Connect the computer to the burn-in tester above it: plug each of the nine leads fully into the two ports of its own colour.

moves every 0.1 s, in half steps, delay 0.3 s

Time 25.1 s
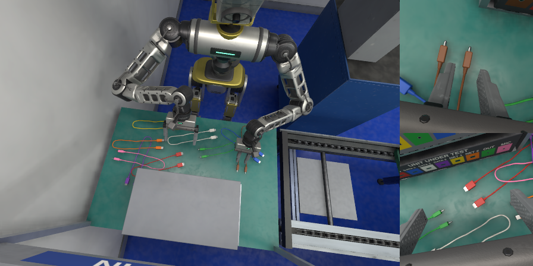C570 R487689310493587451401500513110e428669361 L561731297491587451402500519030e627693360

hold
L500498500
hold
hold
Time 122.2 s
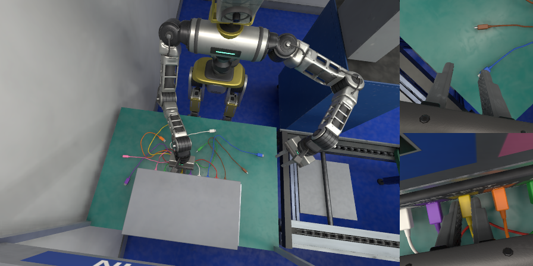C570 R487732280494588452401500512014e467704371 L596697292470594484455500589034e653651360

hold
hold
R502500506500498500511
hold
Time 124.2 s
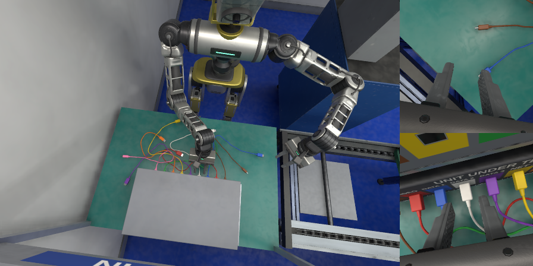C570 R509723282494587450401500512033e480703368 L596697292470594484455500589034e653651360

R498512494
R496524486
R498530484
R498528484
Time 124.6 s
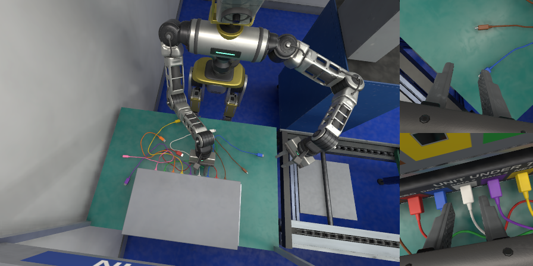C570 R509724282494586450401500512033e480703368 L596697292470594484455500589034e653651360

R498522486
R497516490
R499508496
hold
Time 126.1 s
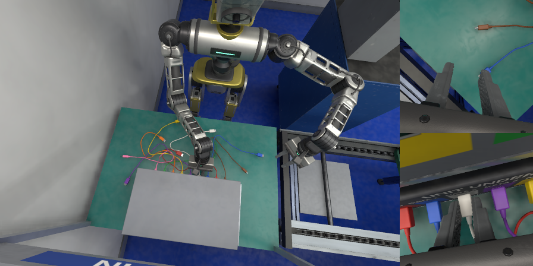C570 R509731278494587450401500512016e480702367 L596697292470594484455500589034e653651360

R497502480
R497502472
hold
hold
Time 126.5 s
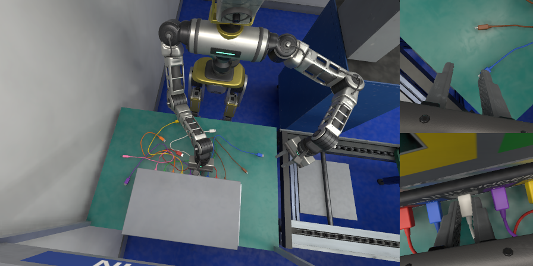C570 R509731278494588453401499512016e480701365 L596697293470594484455500589034e653651360

R498500484
R498500494
R500500500
R501500504496500499500
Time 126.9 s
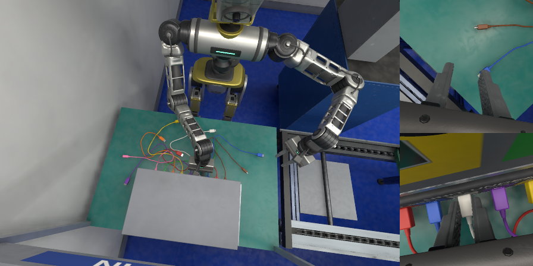C570 R509731277494589455401499512016e481701365 L596697293470594484455500589034e653651360

hold
hold
R501500504500500500511
hold
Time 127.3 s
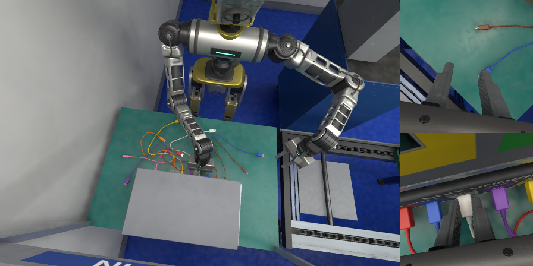C570 R509732278494587452401500512016e480702366 L596697292470594485455500589034e653651360

hold
hold
R498498501 L496502501
R497482511 L478508512499500502500
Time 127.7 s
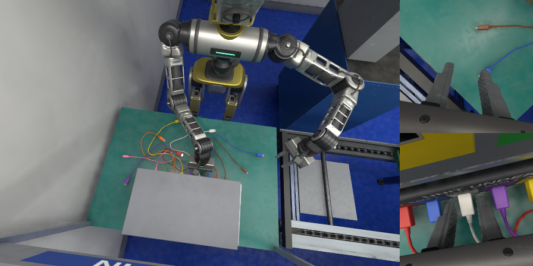C570 R509731278494587452401500512027e480702367 L596697292470594484455500589034e653651360

R491464523500498500500 L457514524499500504497
R472450534498494501500 L435522535497500505500
R450444540496490501500e448512522 L418526542496500507500
R432448540494486500500 L409530546496500507500
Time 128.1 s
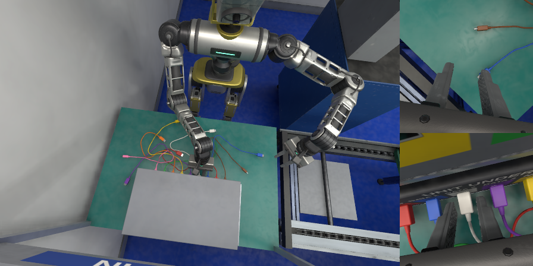C570 R508729280494587452401500512027e479703368 L593698294469594484455500589034e653652360

R421454539494484500500 L409530546498500507496
R415460539494484500500 L411530546498502509500
R412462535494486500500 L411532546496502509500
R412464535494486500500 L410534544496500507500
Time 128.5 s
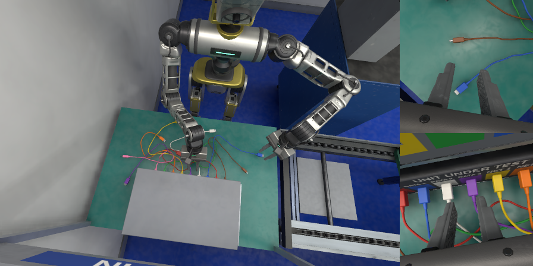C570 R497717288499585448400500503027e466705374 L575704303464592481454500589027e651657357

R412468535494484500500 L410536544496500507495
R411468533494484500500 L412538543496500507500e458548472
R411468533494486500500 L414540543496500507500
R411468533494486500500 L415544540496502507500
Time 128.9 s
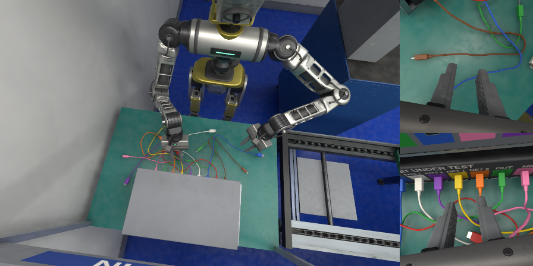C570 R478709296505583444400500492027e451705383 L556711313459589479455500589022e643666352

R411470533494484500500 L417548538496502509497
R413470531494486500500 L424554532496500507500
R419472529493486498500 L432554526498500507500
R436478525495490497500 L450546513
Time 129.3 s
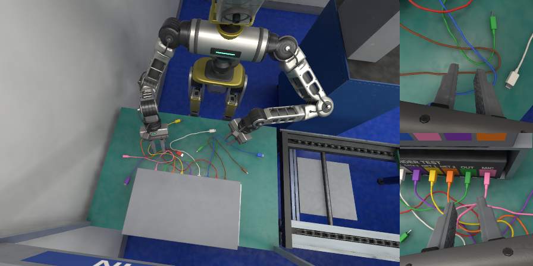C570 R459702304512580441402500480027e438702394 L537721322454586477456500590019e632679347

R457486517496494499500 L469536502499500502500
R477494508498496501500 L487520499
L498506499
hold
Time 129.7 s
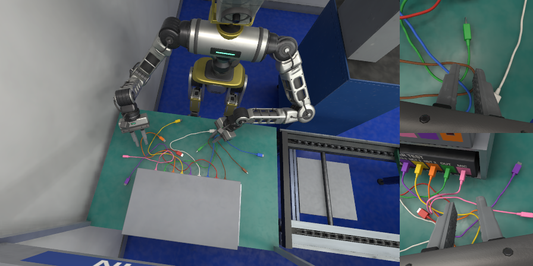C570 R443697310518577438404500471027e431698402 L524731326450583476456500590019e622688348

hold
L493510498
L486522493
L483528492
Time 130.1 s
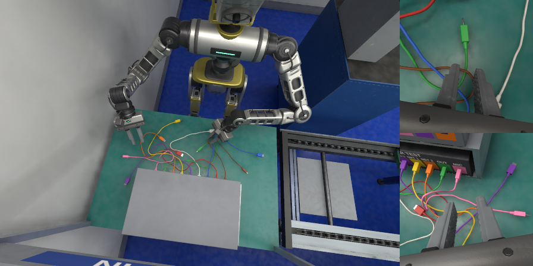C570 R441696310519576438405500470027e430698402 L523733326450583475456500590019e622689348

L486526493
L488522495
L491516496
L495508497
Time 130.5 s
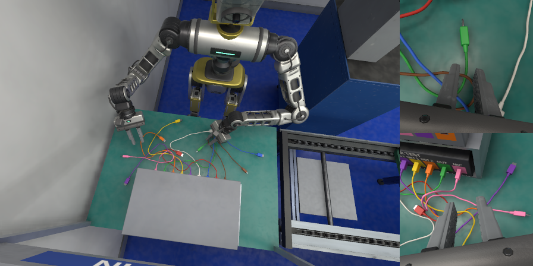C570 R441696310519576438405500470027e430698402 L520738325450583475456500590019e619691348

hold
L498504499500500500481
hold
hold
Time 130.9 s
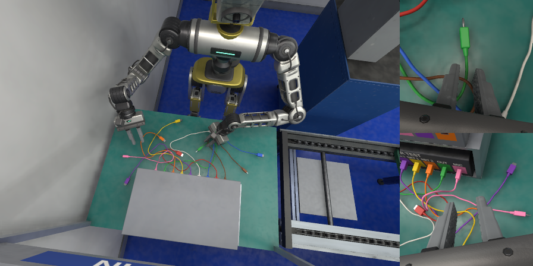C570 R441696310519576438405500470027e430698402 L519740324450583475456500590019e617692348

hold
hold
hold
L497490505500496500500
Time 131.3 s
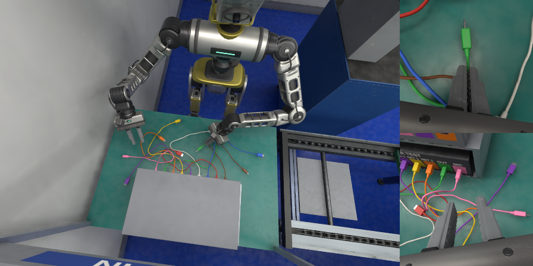C570 R441696310519576438405500470027e430698402 L519740324450583475455500590002e617692348

L493474514500490500500
L487470528500480500500
L484476541502470499500e469528514
L480486557502462501500
L473498573505458503500
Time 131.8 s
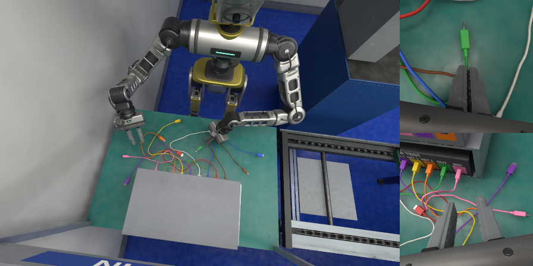C570 R441696310519576438405500470027e430698402 L518736326452583472451501587002e615694349

L468510585507464504500
L464520592512474507500
L462528592517486508500
L499496502500502500500 B500500500
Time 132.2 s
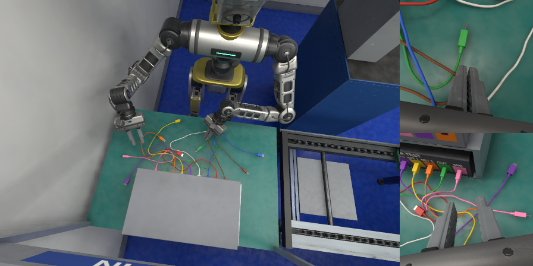C570 R442696310519577439405500470027e430698402 L517734329463582455428506569002e608700354

hold
L517492463
R502500499
hold
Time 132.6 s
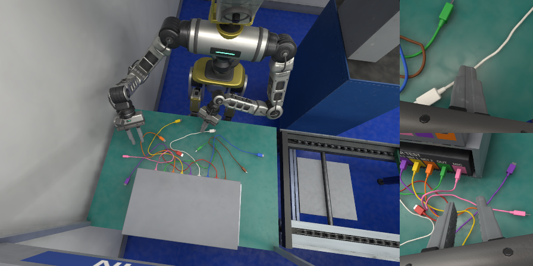C570 R441696311519576438405500470027e430698402 L514735336470580448419507558000e602705360

R500500500 L500500500500500500522
hold
hold
hold
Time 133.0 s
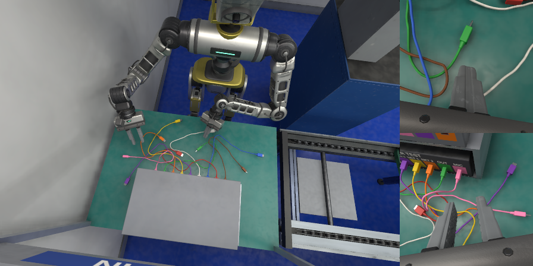C570 R441696310519576438405500470027e430698402 L517734332471579447419509558000e604704358

L501498502
L504486509
L511474518
L514466523
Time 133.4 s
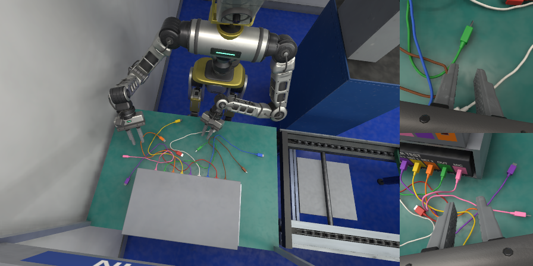C570 R441696310519576438405500470027e430698402 L517734332471579447419509558022e604704358

L515462525
L515460527
L515464525
L509472520
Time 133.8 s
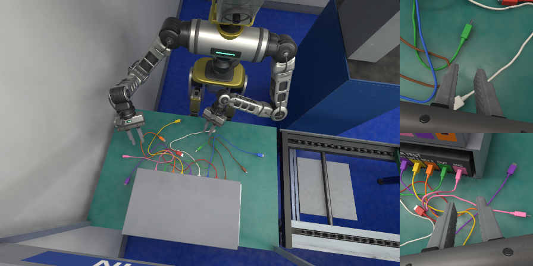C570 R441696310519576438405500470027e430698402 L519727336470579447419509558022e604704358

L505482513
L503490505e498496492
hold
hold
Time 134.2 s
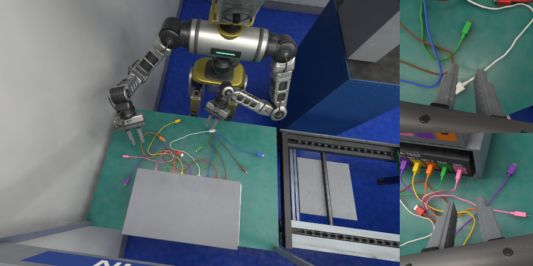C570 R441696310519576438405500470027e430698402 L522721341470579447419509558022e604704359

L491496482504506499500
L484492461510512497504
L477508442514516496500
L472528431516518498500
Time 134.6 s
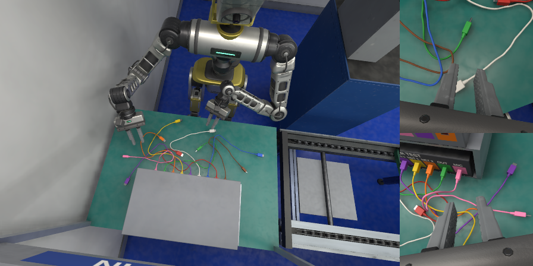C570 R441696310519576438405500470027e430698402 L521720340470580448420509560022e604703357

L472542433518518497500
L475548444516518498500
L478544462510512497500
L484534479504506499500
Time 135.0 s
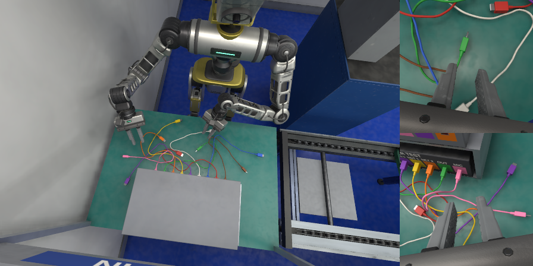C570 R441696310519576438405500470027e430698402 L516725326466586462429503570026e603699350

L492518494502502499500
hold
L500500500
hold
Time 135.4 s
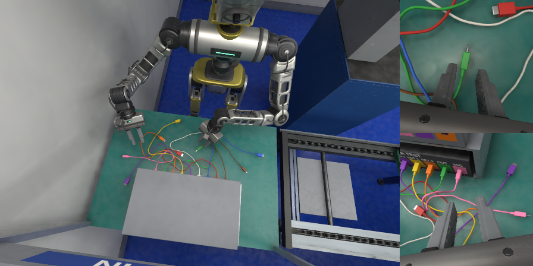C570 R441696310519576438405500470027e430698402 L512732320465588469433500574026e601699349

L499502498
L497514495499500498500
L492524492
L489530488501500496500
L491530488
L493524489
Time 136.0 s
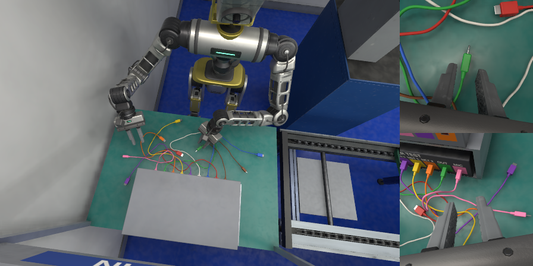C570 R441696310519576438405500470027e430698402 L511735319466589468433501574026e600699349

L494516493
L497508497
hold
hold
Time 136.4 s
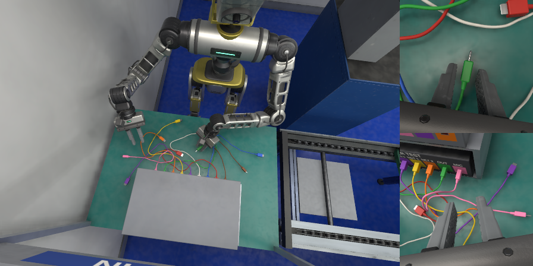C570 R441696310519576438405500470027e430698402 L509740317468589469433502574026e597700349

L500500500500500500474
hold
hold
hold
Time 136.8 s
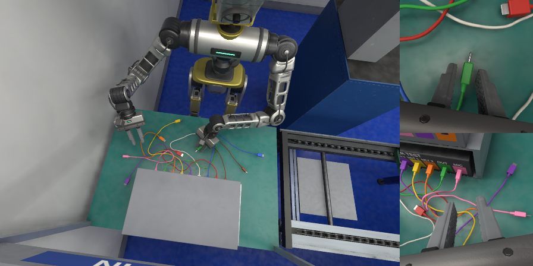C570 R441696310519576438405500470027e430698402 L509741317468589469433502574015e597700349

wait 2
L499480498
L499456496500498500500
L495434487500486500500e481484476
L490420476500474500500
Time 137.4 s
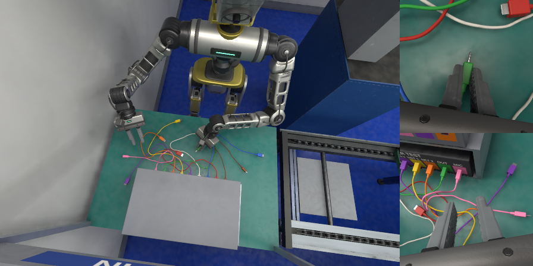C570 R441696310519576438405500470027e430698402 L509739317468589469433502574011e597699349

L487414464500466500500
L483414457498462501500
L481418449498460501500
L480420445501460502500
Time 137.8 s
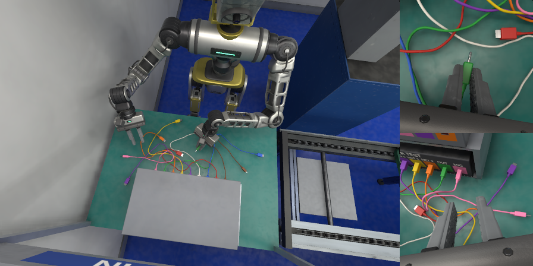C570 R441696310519576438405500470027e430698402 L507723312473589464422501562011e590696343

L479422443499460502500
L479426441498462501500
L478440438498464501500
L480458437498468501500
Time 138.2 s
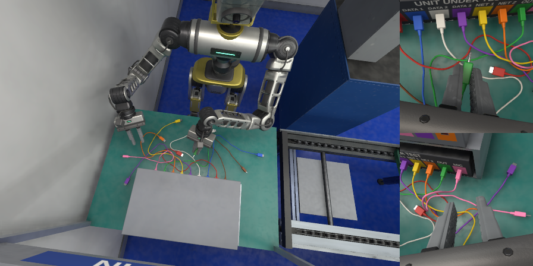C570 R441696310519576438405500470027e430698402 L503705301484589457407500536011e575688338

L485488450498480501500
L491510467499490502500
L498512484
hold
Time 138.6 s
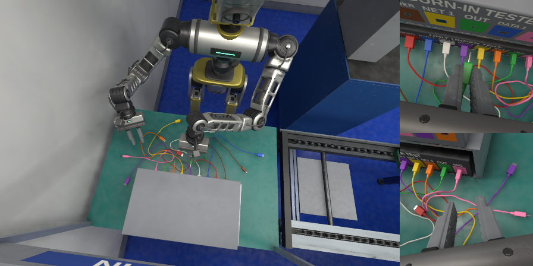C570 R441696310519576438405500470027e430698402 L499696289494589454401501515011e565680334

hold
hold
L502504491501500498500
L501506481
L499502480502500499500
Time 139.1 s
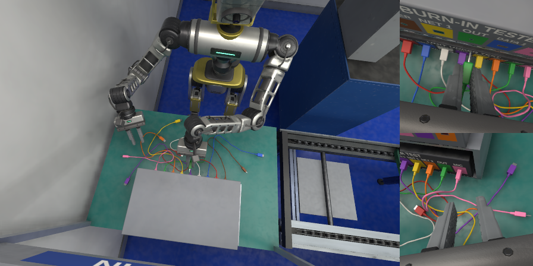C570 R441696310519576438405500470027e430698402 L498698286494588453401500512011e564679334

L498500484
L499500488
L498500486
L498500478
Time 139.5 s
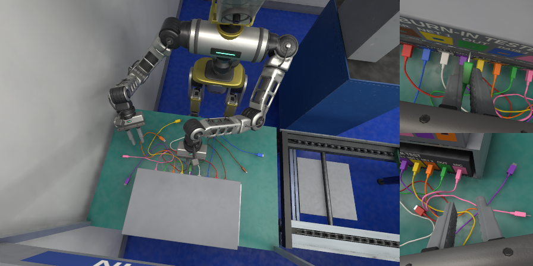C570 R441696310519576438405500470027e430698402 L499699283495589455401501512011e563677333

L496500468
L496502468
L497502466
L497502472
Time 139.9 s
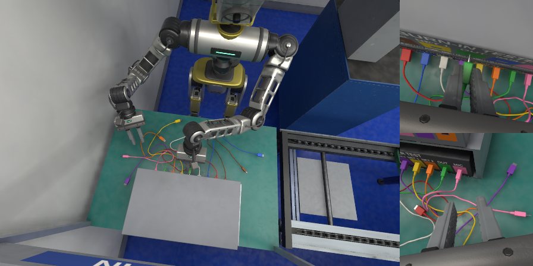C570 R442696310519576438405500470027e430698402 L498698280495589455401501512011e562675333

L498502476
L498502486e509498496
L501502496
L501502502
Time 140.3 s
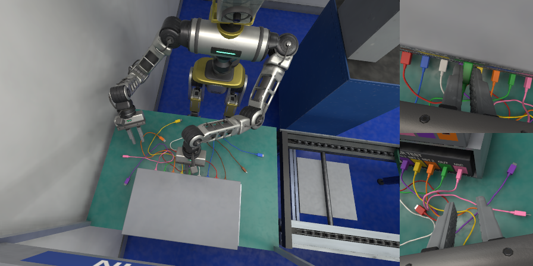C570 R442696311519576438405500470027e430698402 L498698279496590457401501512011e561674332

L502502506
R500500500
hold
hold
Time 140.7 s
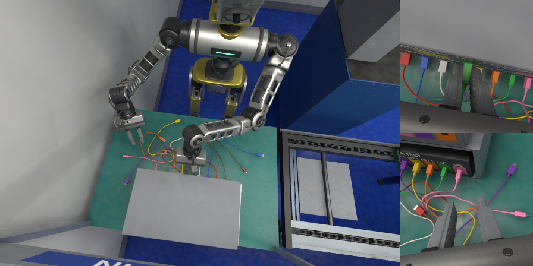C570 R441696310519576438405500470027e430698402 L498698279495589455401501512011e562674332

L502500506502500499511
hold
hold
hold
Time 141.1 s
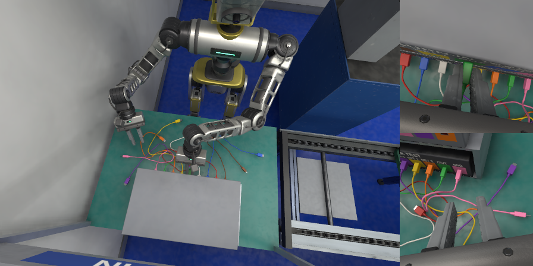C570 R441696310519576438405500470027e430698402 L498699279495589454401500512019e563675332

L502492506
L506474515
L526468520
L557482520498500501500
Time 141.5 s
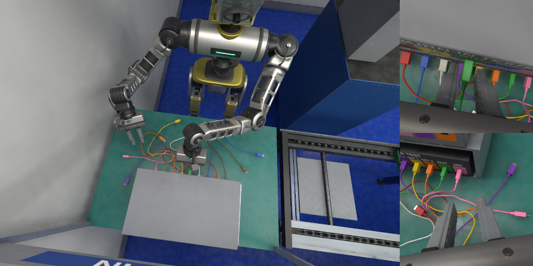C570 R441696310519576438405500470027e430698402 L498698280495589455401500512022e563675332

L582506514498500501503
L590528506498500501500
L588544498
L585552494498500499500
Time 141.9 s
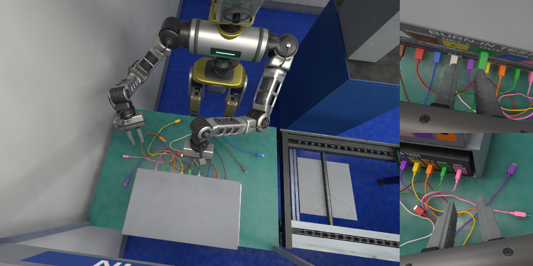C570 R441696310519576438405500470027e430698402 L509694284494588454401500512025e572679332

L582558491
L578564490498500501500e582528528
L567570489498500501503
L554572486498500501500
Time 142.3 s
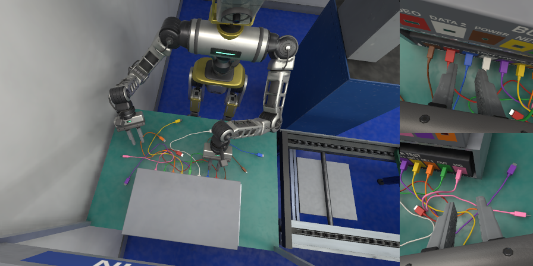C570 R441696310519576438405500470027e430698402 L528705283494588452401500513025e590688336

L537564484498500501500
L521550484
L508532490
hold
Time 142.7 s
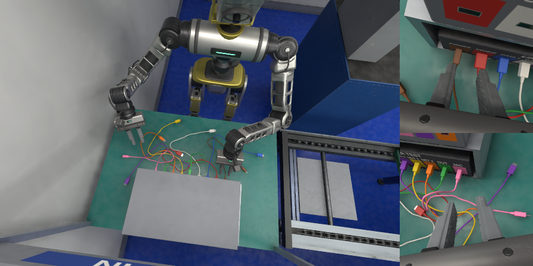C570 R441696310519576438405500470027e430698402 L540720280494587451401500513028e602693343

hold
hold
hold
L499512490
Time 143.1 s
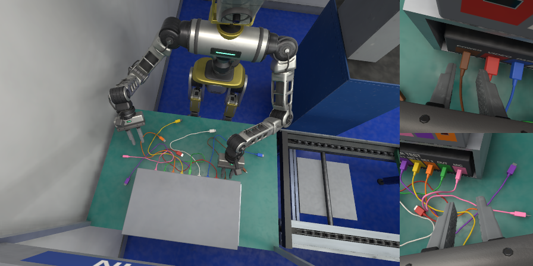C570 R441696310519576438405500470027e430698402 L541724278494587451401500513028e603694344

L500524484
L499530482
L499528482
L498524486
L499516490
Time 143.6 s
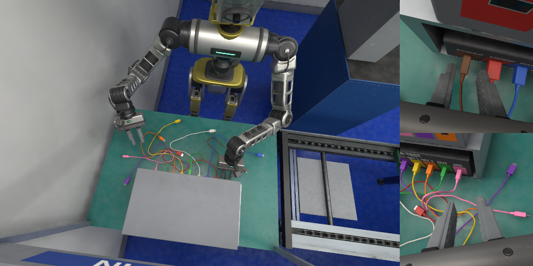C570 R441696310519576438405500470027e430698402 L541728276494587451401500513028e602694344

L499508496
L499502498
hold
L500500500500500500472
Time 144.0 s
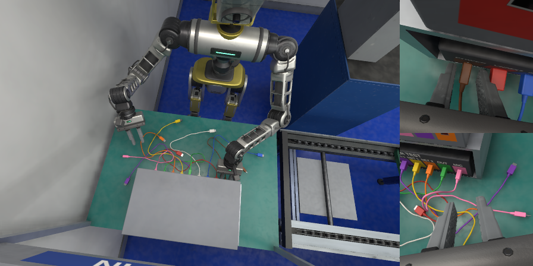C570 R441696310519576438405500470027e430698402 L541732273494587451401500512028e601694344

hold
hold
hold
hold
hold
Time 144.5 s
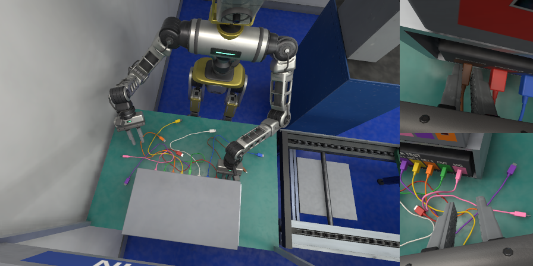C570 R441696310519576438405500470027e430698402 L541732273494587451401500512011e601694344

hold
L499502496
L498502492
L499502488
L497502480
L497502474
L497502472
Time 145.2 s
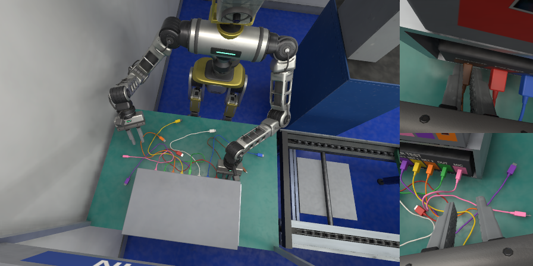C570 R442696310519576438405500470027e430698402 L541732273494587451401500512011e600694343

L497502474497500503500
L498502484
L500502494
L500502500
